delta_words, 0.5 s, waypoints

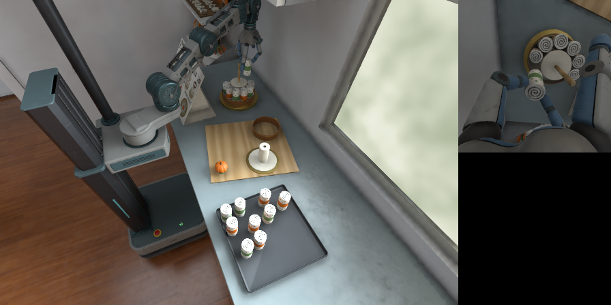R 91 638 1161, 0 100 0, -96 0 29, 39, tips 0 -28 157, 122 0 140, 0 30 158, -121 0 141. Base. Camera 1683, -1 78 63, 100 2 0

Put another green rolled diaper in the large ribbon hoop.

R right 7 down 51 near 2 tipaway 0 close 15t500502500i501500500m500497499r500500500 B500500500
